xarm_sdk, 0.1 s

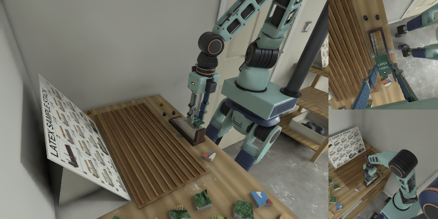R 378 26 113, 0 0 -100, -100 2 0, 41. Base. Camera 832 460 533, -47 -69 -55, -85 52 7
arm.set_servo_cartesian([378.2, 26.0, 113.0, -179.9, 0.2, -90.9])
arm.set_gripper_position(251)
base.move(0.0, 0.0, 0.0)

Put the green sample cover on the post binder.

arm.set_servo_cartesian([378.2, 25.9, 99.5, -179.8, 0.2, -90.9])
arm.set_gripper_position(197)
base.move(-0.1, 0.2, 0.0)
